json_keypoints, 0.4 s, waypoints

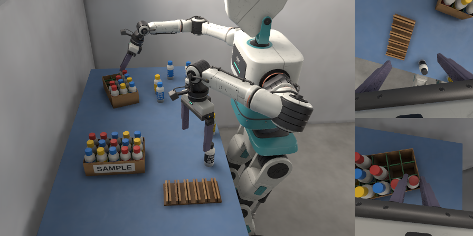R 666 -447 115, 50 -1 -87, -2 -100 0, 33. L 360 300 214, 0 0 -100, 42 -91 0, 128. Base. Camera 501 1133 919, -7 -80 -60, -100 9 0
{"right": {"points": [606.0, -445.7, 219.1, 666.8, -420.5, 115.4, 665.6, -473.2, 115.2]}, "left": {"points": [360.4, 300.1, 333.5, 391.8, 232.7, 213.7, 329.1, 366.8, 213.3]}, "base": [0.0, 0.0, 0.000]}

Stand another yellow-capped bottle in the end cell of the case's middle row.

{"right": {"points": [605.2, -444.5, 239.0, 665.8, -419.4, 135.2, 664.6, -472.1, 135.1]}}
